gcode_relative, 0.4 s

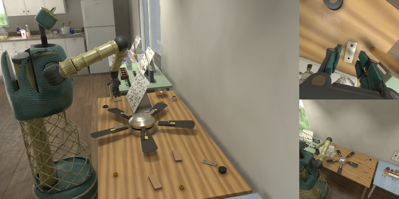R 594 148 831, 0 0 -100, 2 100 0, 48. Base. Camera 1 -2060 1708, 36 85 -39, 91 -40 -4

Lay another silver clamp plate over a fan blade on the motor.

G91 G1 X-1.3 Y5.5 Z-3.3 A0.0 B-0.2 C3.5 S47.6
